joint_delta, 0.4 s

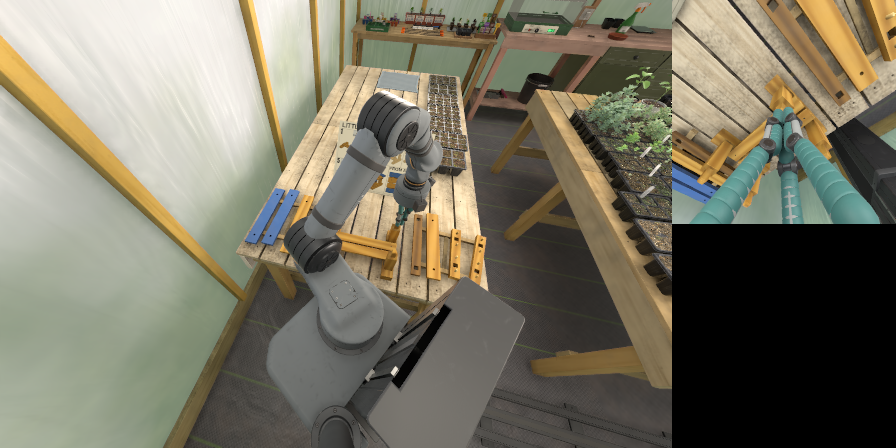R joints 13 83 34 106 -12 47 132, 169 -401 158, 0 -1 -100, -87 -50 1, 2. Torso joints 787. Base. Camera -10 121 833, 41 -42 -81, -72 -70 0

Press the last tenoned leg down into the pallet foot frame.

R522484473484481554481540 T499 B500500500
